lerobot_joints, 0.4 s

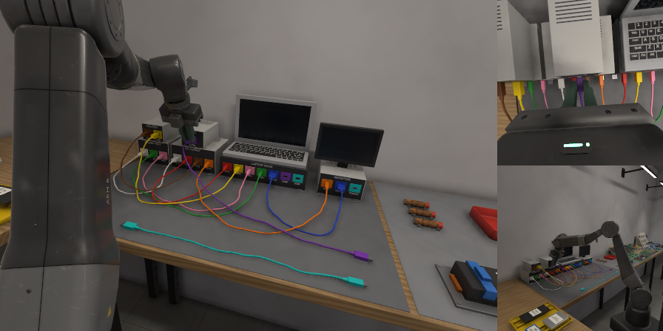R joints -40 36 64 -12 58 28, 616 340 123, 40 12 -91, 28 -96 0, 12. Torso joints 312. Base. Camera 27 -226 392, 79 46 -40, 53 -85 6
{"j1.pos": -40.3, "j2.pos": 35.6, "j3.pos": 64.1, "j4.pos": -11.6, "j5.pos": 58.0, "j6.pos": 28.2, "grip.pos": 11, "t1.pos": 312.2, "forward.pos": 0.0, "left.pos": 0.0, "turn_left.pos": 0.0}

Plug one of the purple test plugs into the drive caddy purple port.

{"j1.pos": -40.0, "j2.pos": 36.5, "j3.pos": 62.9, "j4.pos": -11.9, "j5.pos": 57.2, "j6.pos": 28.1, "grip.pos": 0, "t1.pos": 312.1, "forward.pos": 0.2, "left.pos": 0.0, "turn_left.pos": 0.0}
